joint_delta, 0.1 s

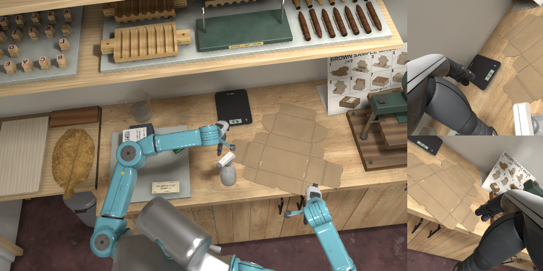R joints 18 80 27 130 86 -99 35, 354 -389 322, 0 0 -100, 100 0 0, 96, tips 15 -12 123, 21 106 124, 4 106 125. L joints 113 5 -92 74 74 -82 71, 559 -26 304, 0 0 -100, -100 0 0, 96, tips 15 12 123, 21 -106 124, 4 -106 125. Torso joints 381. Base. Camera -237 -284 1676, 49 21 -84, 27 -96 -8

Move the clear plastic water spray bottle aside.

R498494502496496498493500 L499493499491500500497500 B502493504
